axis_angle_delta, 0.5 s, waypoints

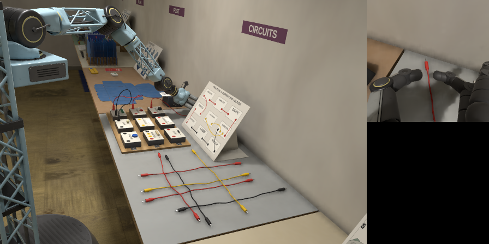R 1028 -106 50, 75 -31 -58, -28 -95 15, 23, tips 0 -24 158, 30 125 157, 0 22 160, -30 121 160. Base. Camera -431 -1201 712, 72 58 -39, 65 -75 8

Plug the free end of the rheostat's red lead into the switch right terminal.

position: 0.0 0.0 -1.3; rotation: -0.68 -0.46 -0.58 0.9; gripper: 2.3; thumb: 0.0 0.0 0.0; index: 0.0 0.0 0.0; middle: 0.0 0.1 0.0; ring: 0.0 0.4 -0.4
base: 0.0 0.0 0.0
